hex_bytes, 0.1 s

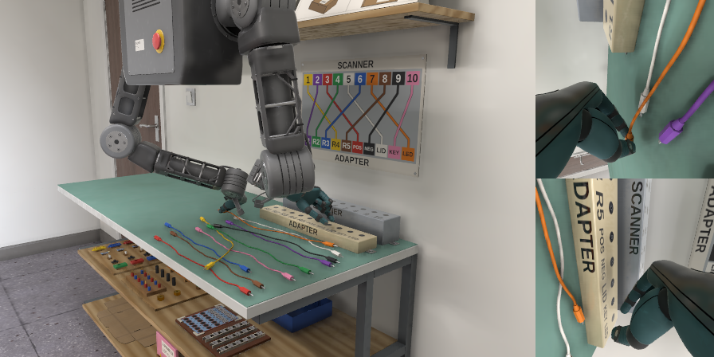R 169 368 1218, 64 58 -51, 62 1 79, 11, tips 15 28 125, 15 65 125, 6 44 75, -10 41 66. L -150 413 1484, -63 60 49, -62 -1 -79, 0, tips 15 -38 125, 17 -59 126, 7 -44 69, -10 -40 61. Base. Camera 444, 0 20 98, 100 0 0

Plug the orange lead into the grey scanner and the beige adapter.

800800800800800800E3780080080080080080080080080080080080075E87572C85A87E837FFF8008008008008008008008007F48007F3801800800800
